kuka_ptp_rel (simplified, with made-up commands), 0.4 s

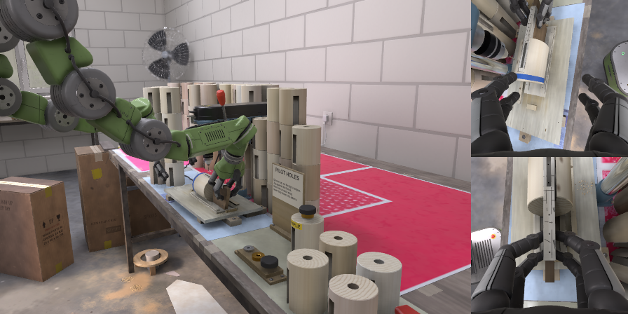R joints 1 23 15 55 62 -104 46, 618 -81 88, 12 49 -86, 97 -25 0, 5, tips 18 -10 145, 18 11 145, -18 11 145, -18 -10 145. L joints 7 -4 60 39 68 -104 13, 586 116 143, 20 -56 -81, -94 12 -32, 104, tips 18 60 146, 18 -60 147, -18 -60 146, -18 60 147. Torso joints 732. Base. Camera -153 -965 466, 67 71 -22, 72 -69 -2

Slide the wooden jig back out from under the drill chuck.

R: PTP_REL {A1 -1.45, A2 -10.70, A3 5.21, A4 9.35, A5 1.53, A6 -3.75, A7 4.97}
R: GRIP(0.0)
R: SET_thumb({thumb_x 0.0, thumb_y 0.9, thumb_z -0.3})
R: SET_index({index_x 0.0, index_y -1.9, index_z -3.4})
R: SET_middle({middle_x 0.0, middle_y -1.7, middle_z -2.8})
R: SET_ring({ring_x 0.0, ring_y 1.5, ring_z -2.6})
L: PTP_REL {A1 -1.71, A2 2.75, A3 -3.50, A4 -1.33, A5 -0.93, A6 0.82, A7 -5.60}
L: GRIP(104.2)
